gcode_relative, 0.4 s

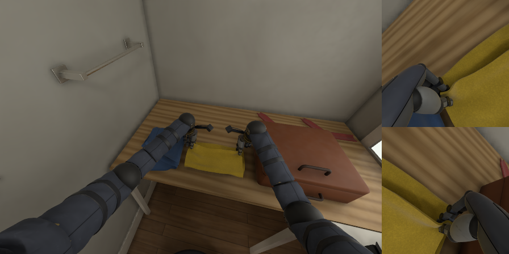R 618 -202 849, -27 3 -96, 96 -12 -27, 0, tips 13 41 124, 24 49 125, 6 52 127, -10 43 56, -22 42 51. L 637 50 849, -28 3 -96, -95 12 28, 0, tips 14 -39 125, 21 -53 126, 3 -48 126, -13 -47 122, -27 -49 109. Base. Head 6 43. Camera 133 8 1464, 73 7 -68, 10 -100 0

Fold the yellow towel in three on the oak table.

T1 G91 G1 X12.5 Y-1.0 Z-13.8 A0.4 B3.8 C0.1 S0.0
T2 G91 G1 X11.3 Y-1.2 Z-14.2 A0.7 B3.6 C-0.1 S0.3
